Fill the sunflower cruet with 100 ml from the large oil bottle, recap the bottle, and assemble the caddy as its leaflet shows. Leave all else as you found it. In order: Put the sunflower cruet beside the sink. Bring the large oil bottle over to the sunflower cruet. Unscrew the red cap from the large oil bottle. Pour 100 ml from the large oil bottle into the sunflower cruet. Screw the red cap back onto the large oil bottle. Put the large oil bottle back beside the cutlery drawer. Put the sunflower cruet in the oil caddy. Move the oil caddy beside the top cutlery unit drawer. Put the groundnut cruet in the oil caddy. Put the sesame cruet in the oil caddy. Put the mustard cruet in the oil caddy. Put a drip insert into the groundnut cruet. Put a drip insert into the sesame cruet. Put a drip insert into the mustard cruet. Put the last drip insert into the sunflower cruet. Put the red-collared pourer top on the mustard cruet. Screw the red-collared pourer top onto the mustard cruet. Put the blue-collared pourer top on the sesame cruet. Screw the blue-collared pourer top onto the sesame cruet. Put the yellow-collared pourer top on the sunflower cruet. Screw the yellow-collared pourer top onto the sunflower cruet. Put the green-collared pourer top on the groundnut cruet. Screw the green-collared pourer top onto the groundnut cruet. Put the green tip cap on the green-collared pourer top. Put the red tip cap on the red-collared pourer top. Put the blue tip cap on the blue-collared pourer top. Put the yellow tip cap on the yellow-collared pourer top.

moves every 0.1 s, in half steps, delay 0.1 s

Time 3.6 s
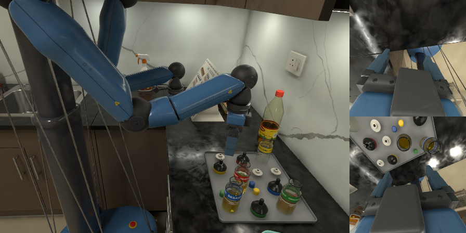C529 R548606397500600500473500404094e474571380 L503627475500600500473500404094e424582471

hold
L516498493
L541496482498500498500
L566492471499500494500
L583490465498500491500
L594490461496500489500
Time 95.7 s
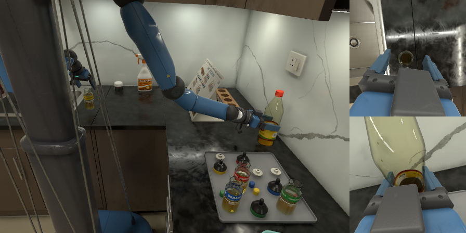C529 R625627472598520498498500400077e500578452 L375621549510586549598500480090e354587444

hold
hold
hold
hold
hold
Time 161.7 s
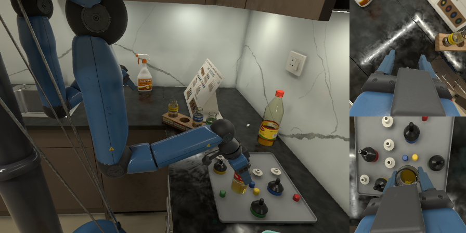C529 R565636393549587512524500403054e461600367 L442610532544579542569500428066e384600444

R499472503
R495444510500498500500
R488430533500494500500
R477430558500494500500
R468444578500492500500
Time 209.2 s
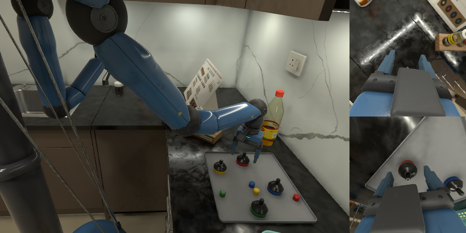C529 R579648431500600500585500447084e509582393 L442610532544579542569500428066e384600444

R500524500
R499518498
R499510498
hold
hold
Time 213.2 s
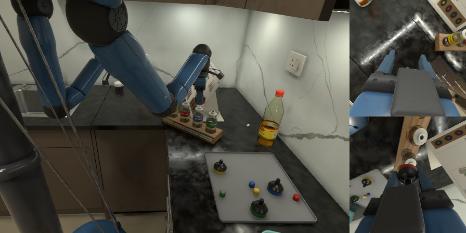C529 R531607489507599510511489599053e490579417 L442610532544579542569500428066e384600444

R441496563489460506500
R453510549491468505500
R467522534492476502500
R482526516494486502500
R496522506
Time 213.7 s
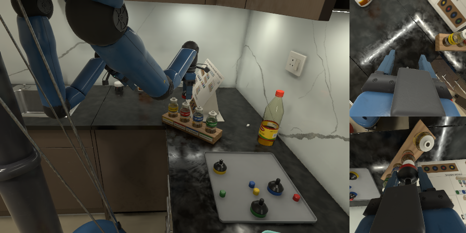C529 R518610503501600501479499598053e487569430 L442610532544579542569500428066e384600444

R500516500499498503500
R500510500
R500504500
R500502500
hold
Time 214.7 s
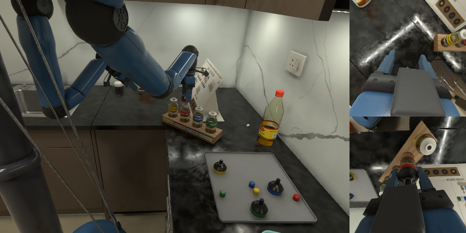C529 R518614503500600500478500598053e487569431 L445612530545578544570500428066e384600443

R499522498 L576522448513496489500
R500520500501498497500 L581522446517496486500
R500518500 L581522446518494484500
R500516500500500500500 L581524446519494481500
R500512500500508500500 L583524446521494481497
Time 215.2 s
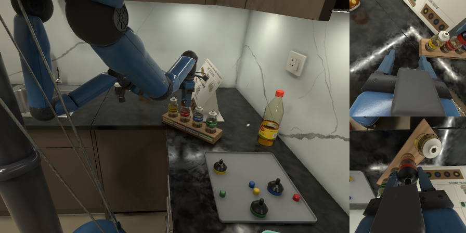C529 R518620503501600500477500597053e487570430 L467618516550565556574502432066e376600437

R500506500500550500500 L583522446521494481497
R500508500500592500500 L583522446521496481500
R500508500500610500500 L584522447519496481500
R500508500500614500500 L584522447519496481500
R500508500500616500500 L582522448518498484500
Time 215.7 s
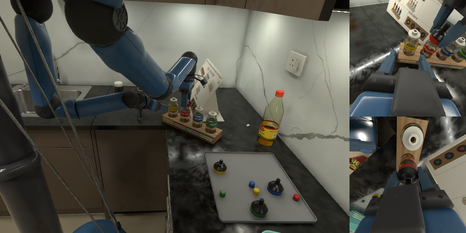C529 R518621503500600500554500584053e487569430 L492625499557540572578501437063e380600444

R500508500500616500500 L576520454515498487500
R500508500500616500500 L565518468509498489500
R500508500500616500500 L554518485506498492500
R500508500500616500500 L539514504505500496500
R500508500500616500500 L528510514
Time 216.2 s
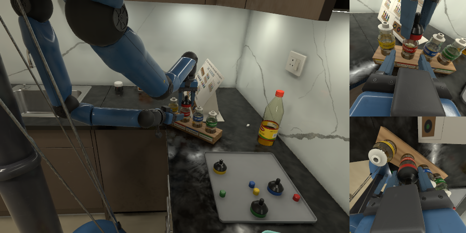C529 R518621503500600500599500490053e487569430 L509629492559527576579500439063e396600445

R500508500500616500500 L513506513500500500500
R500508500500614500500 L504502505
R499508498502614499500
R499508498502616499500
R500508500500616500500
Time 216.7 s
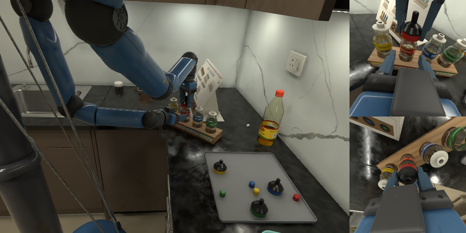C529 R518621503500600500536500407053e487570430 L511630494559527576579500439063e398600445

R500508500500614500500
R500508500500616500500
R500508500500616500500
R500508500502616499500
R500508500502608499500
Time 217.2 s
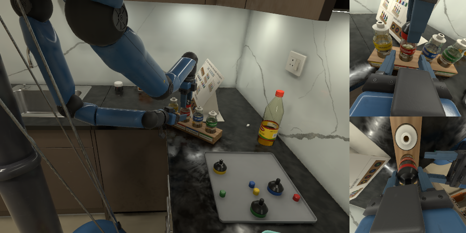C529 R518621503500600500442500419053e487569430 L511630493559527576579500439063e398600445

R500506500500566500500
R500506500500522500500
hold
hold
hold
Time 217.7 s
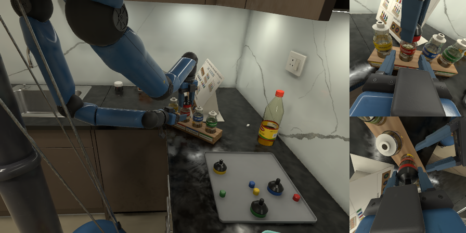C529 R518621503500600500415500448053e487570430 L511630494559527576579500439063e398600445

L501500502
L501502504
hold
hold
L502500499
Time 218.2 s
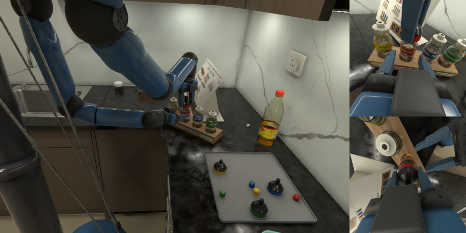C529 R518621503500600500415500448053e487570430 L511631494559527576579500439063e398600445

hold
R500506500500502500511
hold
hold
hold
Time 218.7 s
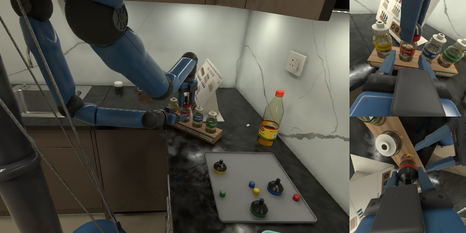C529 R518622503500600500414500448061e487570430 L511631494559527576579500439063e398599445

R501500502500492500500 L501500502
R498496501500450500500 L507502508
R498492501500408500500 L516504516
R500494500500390500500 L518506522
R500498500500386500500 L518510524
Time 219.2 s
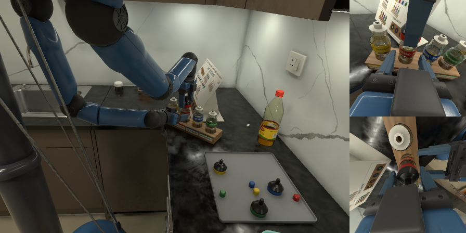C529 R518621503500600500458500409064e487569430 L514631497559527576579500439063e401599446

R500500500500386500500 L518510524499500498500
R500500500500388500500 L518508522
R499500498500386500500 L515506520
R499500498500386500500 L514506518
R500498500500386500500 L512506517
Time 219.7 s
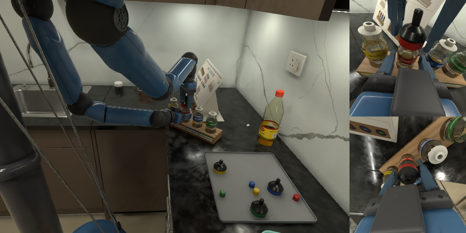C529 R518622503500600500553500415064e487570430 L518634503559527576579500439063e406598447

R500498500500388500500 L511504513
R500500500500386500500
R500500500500386500500
R500498500499388498500
R499498498499386498500
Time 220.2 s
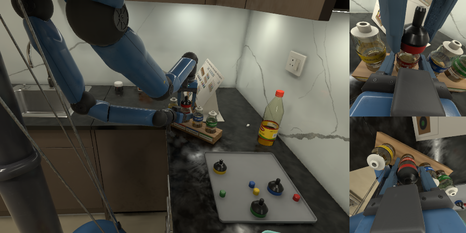C529 R518621503500600500600500508064e487570430 L520635505559527576579500439063e409597448

R497500499500386500500
R500500500500388500500
R500500500500386500500
R500500500500386500500
R500500500499386498500
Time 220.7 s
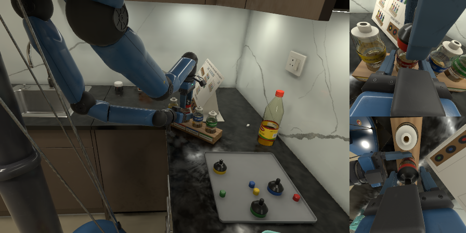C529 R518621503500600500528500596064e487570430 L520635505559527576579500439063e409597448

R500498500499394498485 L500500500500498500483
R498498501500436500500
R500500500500480500500 L500498500
hold
R499500498500500500500
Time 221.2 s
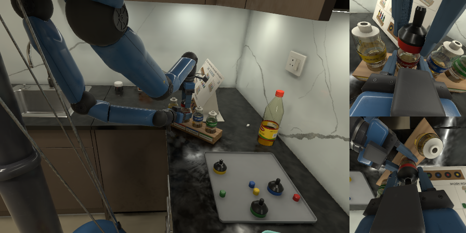C529 R518621503500600500477500597053e487570430 L520635505558527577580500440053e410597448

hold
R500500500500508500494
R500502500500550500500 L500498500498502501490
R498502501500592500500
R497502499500610500500
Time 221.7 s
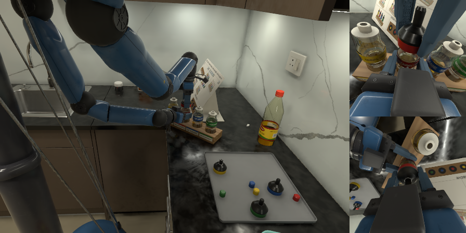C529 R518621503500600500514500599053e487569430 L520635505559527576579500439052e409597448

R499502498500614500500 L500498500500498500500
R499502498502614499500
R499502498502614499500
R498502501501614502500
R498502501501614502500
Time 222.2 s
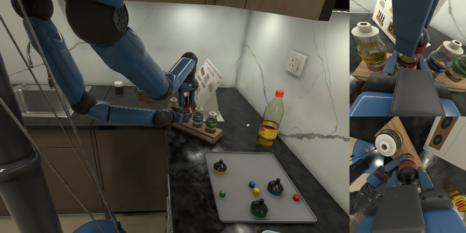C529 R518621503501600500590499543053e487570430 L520635505558527577579500439052e409597448

R498502501502614499500
R497502499502612499500
R499502498503614501500
R499502498503614501500
R500502500502614499500
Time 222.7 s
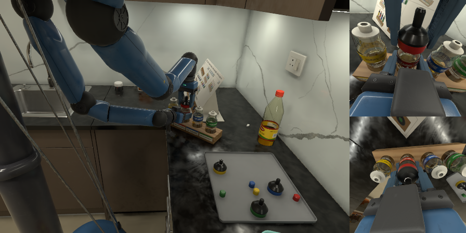C529 R518622503500600500579499439053e487569430 L520635505558527577579500439052e409597448

R498502501502614499500
R498502501502614499500
R498502501502614499500
R499502498502614499500
R499502498502614499500
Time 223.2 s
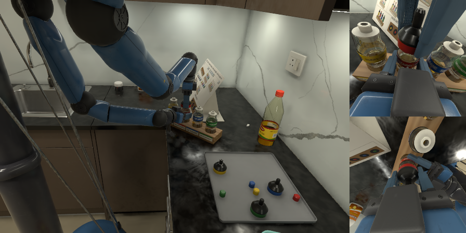C529 R518622503500600499482499402053e487569430 L520635505558527577580500439052e409597448

R497502499502614499500
R498502501502606499500
R498502501502566499500
hold
hold
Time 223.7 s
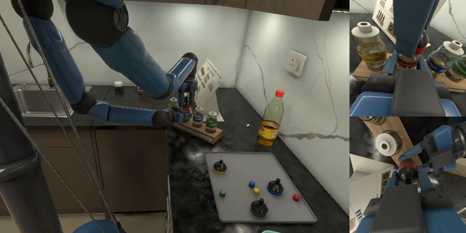C529 R518622503500600499414500448053e487569430 L520635505558527577580500439052e409597448

hold
R499502498502500499510
hold
hold
R498502501
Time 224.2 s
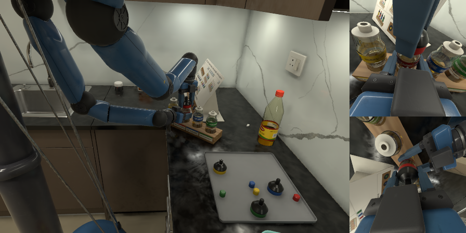C529 R518622503500600500414500449053e487570430 L520635505558527577579500439052e409597448

hold
hold
R500496500500472500500
R500496500500426500500 L499500498
R500498500500396500500
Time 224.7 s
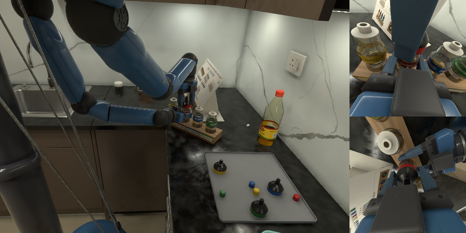C529 R518622503500600500431500428063e487570430 L520635505558528576580500439052e410597448

R500500500500388500500
R500498500500388500500
R499498498500386500500
R499498498500386500500
R500500500500386500500
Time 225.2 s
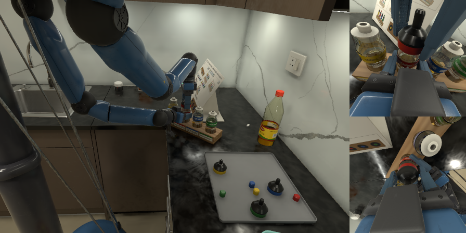C529 R518622503500600500522500402063e487570430 L520635505558528577580500439052e410597448

R500500500500386500500
R500498500500386500500
R499498498500388500500
R499498498500386500500
R499500498500386500500
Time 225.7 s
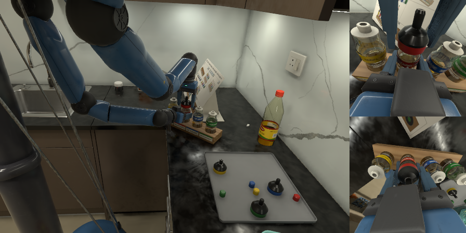C529 R518622503500600500597500475063e487570430 L520635505558527577580500439052e410597448

R500500500500386500500
R500500500500386500500
R500498500499388498500
R500498500499388498500
R497500499500386500500
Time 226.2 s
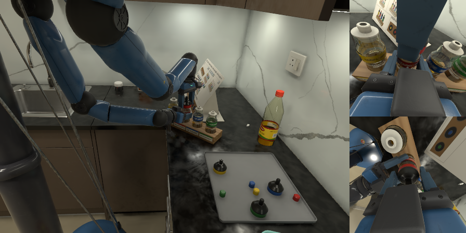C529 R518622503500600500566500575063e487570430 L520635505558527577580500439052e410597448

R499500498500386500500
R500500500500386500500
R500498500500412500486
R500498500500460500500
hold
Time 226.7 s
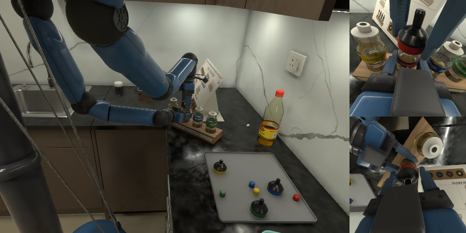C529 R518622503500600500478500598062e487570430 L520635505558527577580500439052e410597448

R500498500500500500500
hold
R500498500500500500493
R500500500500526500504
R497500499500572500500
